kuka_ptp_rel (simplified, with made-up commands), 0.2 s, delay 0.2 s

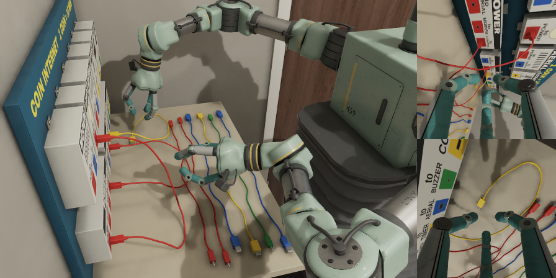R joints 101 52 -103 84 115 -88 -120, 602 -370 956, 25 0 -97, -97 4 -25, 38, tips 0 -27 146, 23 14 146, -24 13 146. L joints 79 26 -97 132 26 -91 -34, 526 -36 1010, 84 -48 -26, 45 32 84, 30, tips 0 23 146, 20 -11 147, -20 -11 147. Torso joints 340. Base. Camera 617 566 1504, -19 -79 -58, -97 24 0

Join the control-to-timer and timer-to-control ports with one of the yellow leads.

R: PTP_REL {A1 -1.55, A2 -1.30, A3 0.50, A4 -2.57, A5 -0.57, A6 1.07, A7 -1.53}
R: GRIP(37.9)
L: PTP_REL {A1 0.00, A2 -0.02, A3 0.01, A4 0.02, A5 0.03, A6 -0.06, A7 0.01}
L: GRIP(29.9)
